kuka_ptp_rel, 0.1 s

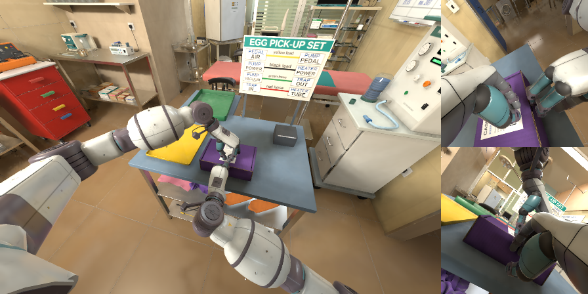R joints 46 16 -72 116 -45 -84 71, 590 131 51, 64 -1 -77, 77 0 64, 26, tips 21 35 153, 30 81 155, 6 81 154. L joints 76 47 -59 103 88 -67 -36, 665 127 98, 0 2 -100, -17 99 2, 2, tips 20 -47 153, 30 -69 154, 6 -70 154. Torso joints 487. Base. Head 16 44. Camera 190 23 635, 69 20 -69, 28 -96 0

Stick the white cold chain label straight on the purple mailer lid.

R: GRIP(27.0)
L: GRIP(2.8)
